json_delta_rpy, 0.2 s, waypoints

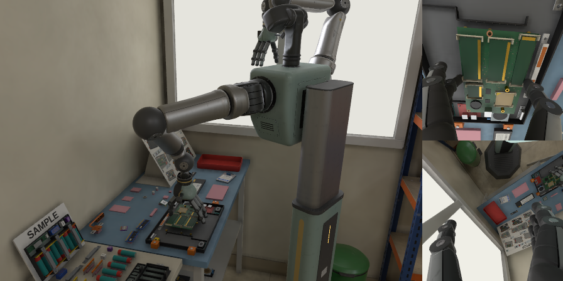R 291 -178 604, 0 0 -100, 0 100 0, 126, tips 0 -75 145, 23 74 147, 0 74 147, -23 74 147. L 272 349 37, 1 -1 -100, 87 49 1, 103, tips 0 63 145, 23 -83 143, 0 -58 147, -23 -78 145. Base. Camera -660 1139 790, 66 -67 -34, -71 -71 0

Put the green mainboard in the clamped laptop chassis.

{"right": {"position": {"x": 0.6, "y": -0.2, "z": -0.2}, "rotation": {"roll": 0.0, "pitch": 0.1, "yaw": 0.0}}, "left": {"position": {"x": -2.1, "y": 5.0, "z": -9.9}, "rotation": {"roll": 0.4, "pitch": -0.2, "yaw": 0.3}, "grip": 0.70, "thumb": {"thumb_x": 0.0, "thumb_y": -23.3, "thumb_z": 1.3}, "index": {"index_x": 0.0, "index_y": 0.4, "index_z": 0.2}, "middle": {"middle_x": 0.0, "middle_y": 33.7, "middle_z": -1.1}, "ring": {"ring_x": 0.0, "ring_y": 0.1, "ring_z": 0.1}}}
